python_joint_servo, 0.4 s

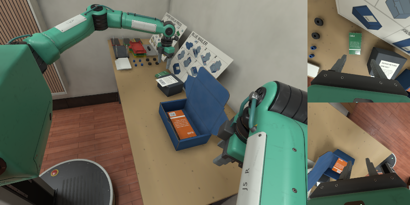R joints 100 45 -81 90 -77 98 -87, 627 -241 216, 1 16 -99, -70 -70 -12, 44. L joints 108 45 -114 66 107 -85 35, 715 429 112, -1 -1 -100, 31 -95 1, 77. Torso joints 529. Base. Camera 365 -372 573, 27 68 -68, 95 -29 8
right.servo_j([1.742, 0.788, -1.421, 1.575, -1.340, 1.714, -1.525])
right.gripper.move(0.044)
left.servo_j([1.881, 0.789, -1.997, 1.146, 1.865, -1.478, 0.610])
left.gripper.move(0.077)
torso.move(0.529)
base.move(0.000, 0.000, 0.000)

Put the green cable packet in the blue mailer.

right.servo_j([1.744, 0.788, -1.420, 1.575, -1.339, 1.716, -1.524])
left.servo_j([1.768, 0.767, -2.015, 1.034, 1.859, -1.377, 0.620])
torso.move(0.528)
